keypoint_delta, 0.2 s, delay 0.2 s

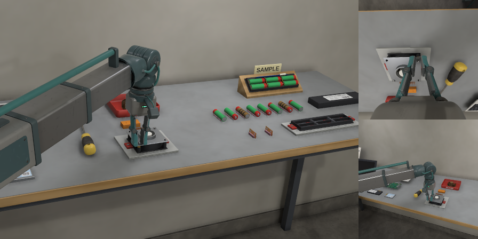R -64 652 1267, 0 100 0, -90 0 -44, 14. Camera 1501, 3 42 91, 100 -7 0

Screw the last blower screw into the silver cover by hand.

R500500500467500519534500481
